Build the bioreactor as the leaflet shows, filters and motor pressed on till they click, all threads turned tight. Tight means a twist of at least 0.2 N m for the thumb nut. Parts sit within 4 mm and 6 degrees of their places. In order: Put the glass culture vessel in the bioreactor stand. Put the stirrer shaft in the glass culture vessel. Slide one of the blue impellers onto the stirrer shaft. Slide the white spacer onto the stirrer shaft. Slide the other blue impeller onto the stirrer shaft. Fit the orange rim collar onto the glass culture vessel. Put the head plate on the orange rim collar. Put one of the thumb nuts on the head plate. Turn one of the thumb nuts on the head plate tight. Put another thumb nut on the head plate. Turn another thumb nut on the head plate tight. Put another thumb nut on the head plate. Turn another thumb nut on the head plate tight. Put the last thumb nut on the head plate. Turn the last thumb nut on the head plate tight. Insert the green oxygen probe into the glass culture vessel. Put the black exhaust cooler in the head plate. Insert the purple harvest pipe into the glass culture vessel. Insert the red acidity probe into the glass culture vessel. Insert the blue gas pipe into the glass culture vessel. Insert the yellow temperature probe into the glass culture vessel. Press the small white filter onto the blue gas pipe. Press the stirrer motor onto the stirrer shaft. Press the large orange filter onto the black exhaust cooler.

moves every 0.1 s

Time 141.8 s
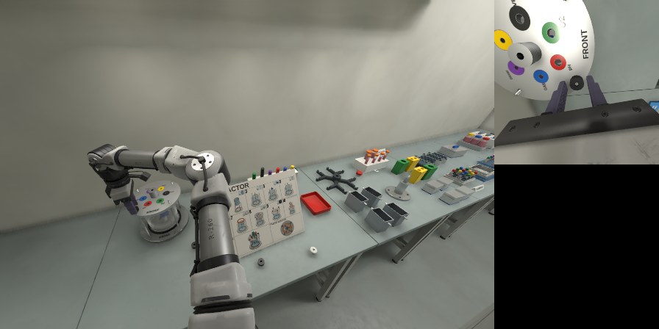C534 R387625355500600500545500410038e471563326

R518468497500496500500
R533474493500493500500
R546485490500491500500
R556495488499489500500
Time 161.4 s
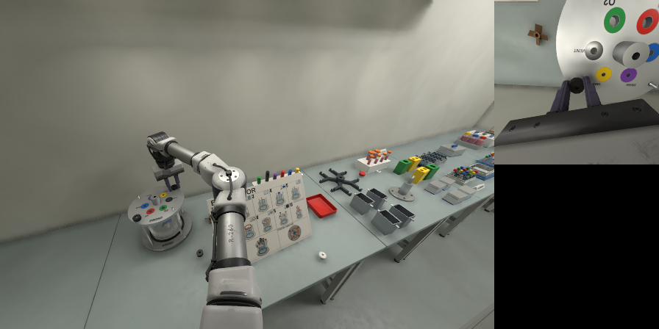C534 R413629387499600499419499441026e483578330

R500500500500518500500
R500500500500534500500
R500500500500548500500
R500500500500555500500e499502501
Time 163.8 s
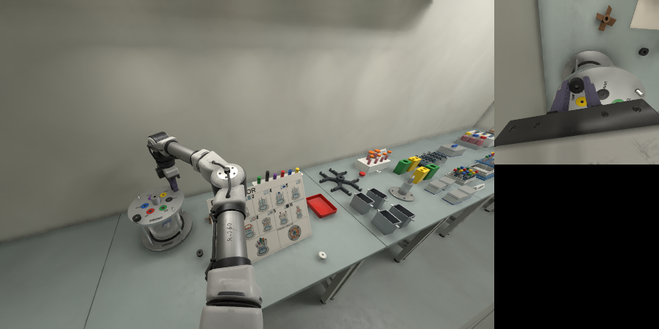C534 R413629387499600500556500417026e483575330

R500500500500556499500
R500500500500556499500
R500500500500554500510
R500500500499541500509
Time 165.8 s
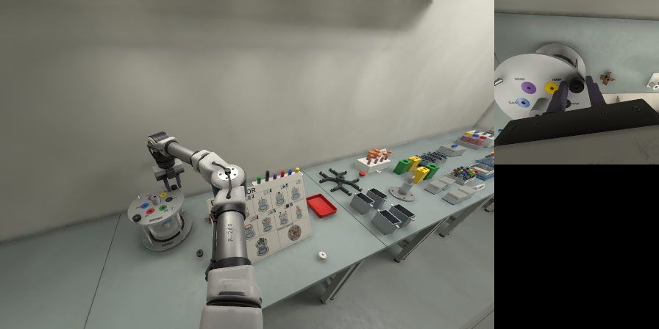C534 R413629387499600499575501566035e483576330

R500500500500443500500
R500500500500444501500
R500500500500444501500
R500500500500444501500
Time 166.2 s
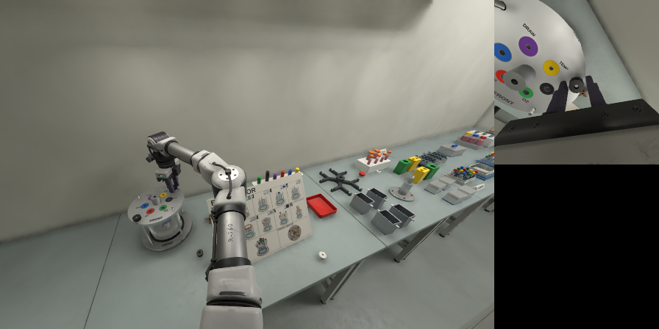C534 R413629387499600499500501600035e483577330

R500500500500444500500
R500500500500444500500
R500500500500443500500
R500500500500443501500
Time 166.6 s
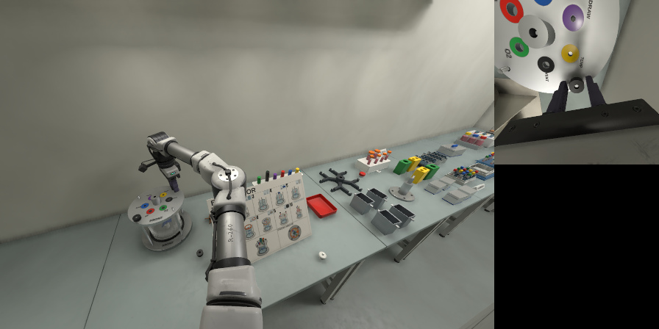C534 R413629387499600500426500567035e483577330

R500500500500444501500
R500500500500444500500
R500500500500444500500
R500500500500444500500
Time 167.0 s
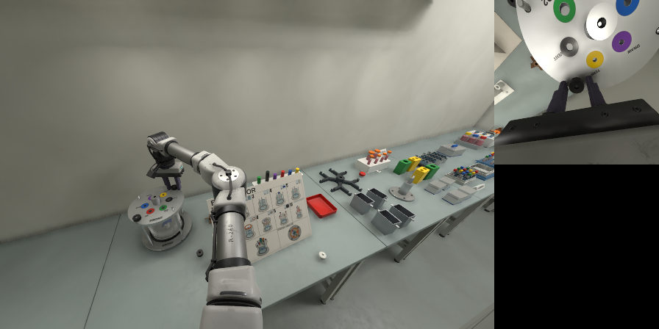C534 R413629387499600499400499490035e483578330

R500500500500446500486
R500500500500459500500
R500500500500474500500
R500500500500488500500
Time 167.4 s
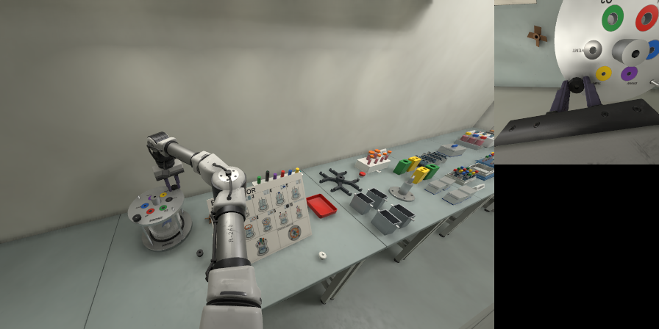C534 R413629387499600500419499441026e483578330

hold
hold
R500500500500500500500
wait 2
R500500500500508500500
R500500500500518500500e501505500
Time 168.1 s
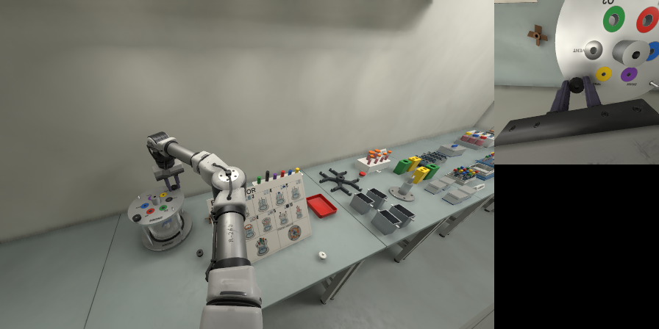C534 R413629387499600500417499444026e482578330

R500500500500534500500
R500500500500548500500
R500500500500555500500
R500500500500556500500
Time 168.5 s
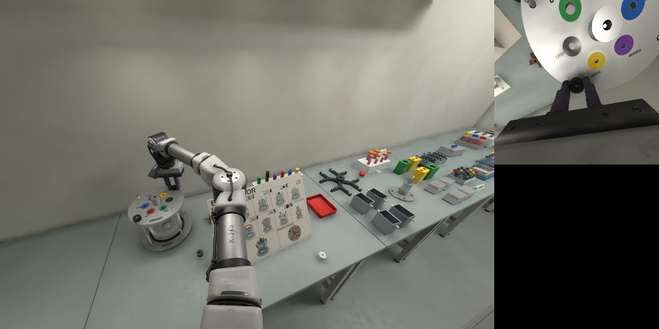C534 R413629387499600499400499504026e483579331

R500500500500556499500
R500500500500556499500
R500500500500556499500
R500500500500556499500
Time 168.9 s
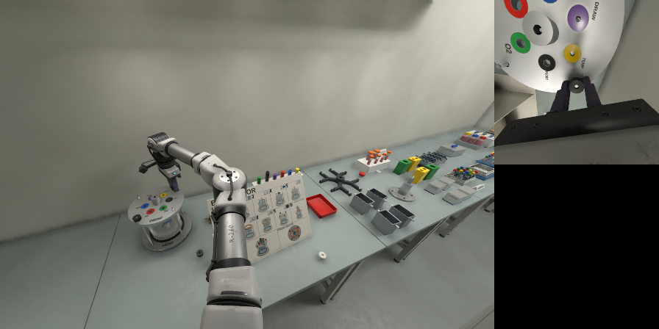C534 R413629387499600500436499577026e483579331

R500500500500557499500
R500500500499557499500
R500500500499556500500
R500500500500556500500
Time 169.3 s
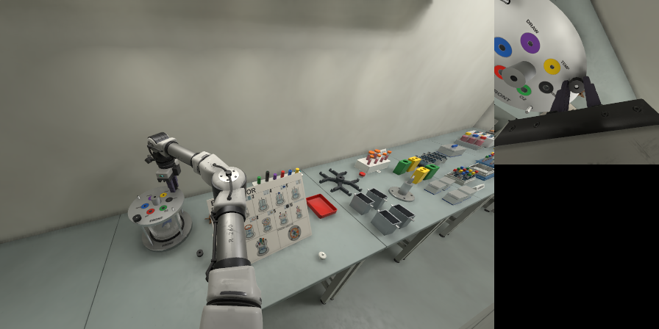C534 R413629387499600500514501599026e483578330

R500500500500557499500
R500500500500557499500
R500500500500556500500
R500500500500556500500
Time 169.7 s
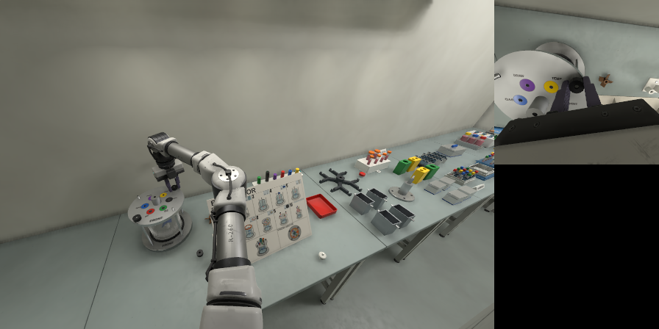C534 R413629387499600500583501556026e483577330

R500500500500556499500
R500500500500556499500
R500500500500557499500
R500500500500557499500
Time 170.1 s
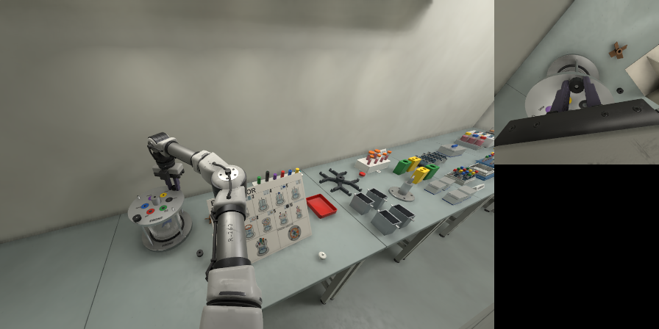C534 R413629387499600500597501476026e483576330

R500500500500556499500
R500500500500556499500
R500500500499556499500
R500500500499557499500
